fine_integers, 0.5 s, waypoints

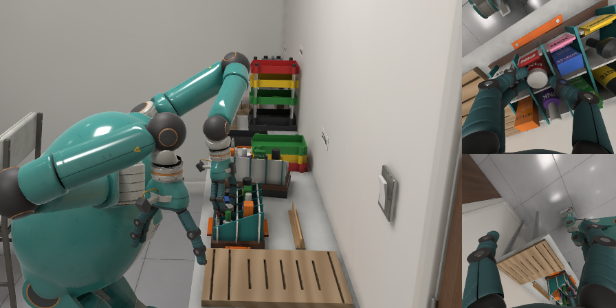R 226 -486 215, 0 0 -100, -87 49 0, 126, tips 0 -75 145, 12 74 146, -12 74 146. L 342 41 69, 15 1 -99, 50 86 9, 31, tips 0 23 145, 12 -25 147, -12 -24 146. Base. Camera 333 -1477 754, 1 94 -33, 100 0 2
22556,-48635,21464,-15851,27118,-72,12610,0,-7522,14524,1151,7425,14632,-1152,7422,14638,34169,4105,6949,7839,28887,752,3064,0,2332,14525,1151,-2465,14744,-1152,-2420,14647,0,0,0

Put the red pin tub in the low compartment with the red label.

22571,-48626,21470,-15851,27119,-73,12610,0,-7545,14513,1152,7416,14639,-1151,7425,14618,34167,4105,8046,7837,28898,756,3624,0,2855,14609,1152,-2482,14736,-1151,-2395,14650,8,10,0
